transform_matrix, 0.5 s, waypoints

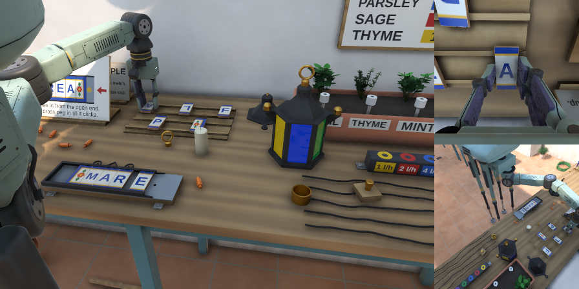R 876 17 33, 0 0 -100, 6 100 0, 34. Base. Camera -25 -342 482, 82 12 -55, 13 -99 -3
matrix: -0.998 0.058 0.001 0.876 0.058 0.998 0.003 0.017 -0.001 0.004 -1.000 0.033; gripper: 0.034
base: 0.000 0.000 0.000

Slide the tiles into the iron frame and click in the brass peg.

matrix: -0.991 -0.120 0.055 0.866 -0.121 0.993 -0.005 0.012 -0.054 -0.012 -0.998 0.069; gripper: 0.024
